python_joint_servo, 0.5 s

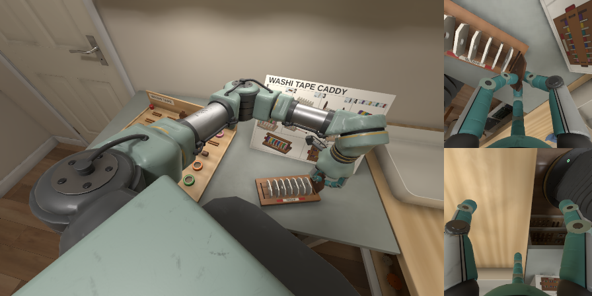R joints 84 94 -84 124 -125 109 86, 303 -470 150, 0 0 -100, 0 100 0, 142, tips 0 -82 147, 71 41 147, -71 41 147. L joints 78 13 -83 98 -146 112 62, 495 -18 99, 15 -5 -99, 96 26 13, 10, tips 0 15 146, 6 -4 145, -14 -8 147. Torso joints 365. Base. Head 42 52. Camera 81 47 594, 46 41 -78, 66 -75 0
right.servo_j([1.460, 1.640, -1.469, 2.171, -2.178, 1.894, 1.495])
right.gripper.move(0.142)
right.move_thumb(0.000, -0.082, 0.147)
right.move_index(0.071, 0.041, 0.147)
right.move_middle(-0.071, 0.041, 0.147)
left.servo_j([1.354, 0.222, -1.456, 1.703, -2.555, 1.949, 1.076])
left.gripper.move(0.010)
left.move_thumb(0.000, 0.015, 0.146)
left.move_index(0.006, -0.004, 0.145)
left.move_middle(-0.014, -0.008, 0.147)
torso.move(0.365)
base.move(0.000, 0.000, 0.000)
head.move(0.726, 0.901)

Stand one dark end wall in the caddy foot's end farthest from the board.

left.servo_j([1.345, 0.235, -1.460, 1.720, -2.561, 1.944, 1.083])
left.gripper.move(0.000)
left.move_thumb(0.000, 0.011, 0.144)
left.move_index(-0.003, 0.002, 0.139)
left.move_middle(-0.008, -0.010, 0.145)
head.move(0.724, 0.900)
